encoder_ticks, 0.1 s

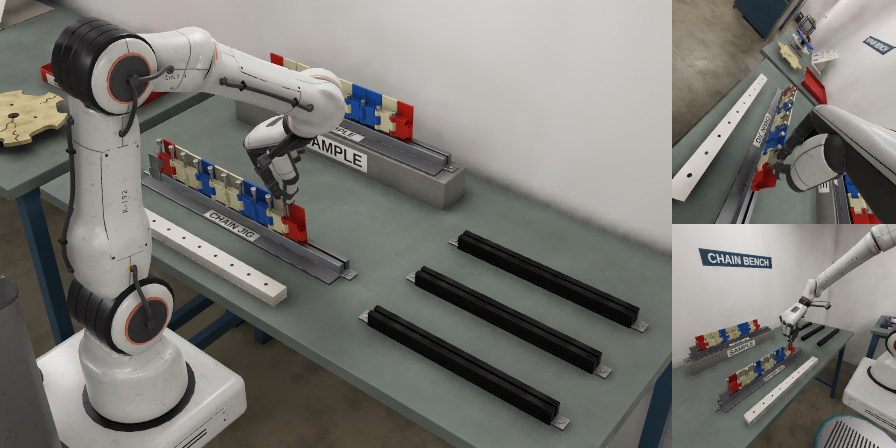R joints 3 1 124 31 62 -136, 507 114 141, 19 -1 -98, 11 99 1, 0, tips 21 52 176, 23 80 178, 9 64 90, -14 60 80, -31 59 73. Torso joints 516. Base. Camera -471 -874 1097, 60 53 -60, 65 -76 -2
2077,2054,3455,2403,2758,505,0,21,52,176,23,80,178,9,64,90,-14,60,80,-31,59,73,516,0,0,2048

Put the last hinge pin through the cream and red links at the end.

2077,2049,3464,2414,2752,496,0,22,59,174,24,72,176,9,64,89,-14,60,80,-30,59,73,516,0,0,2048
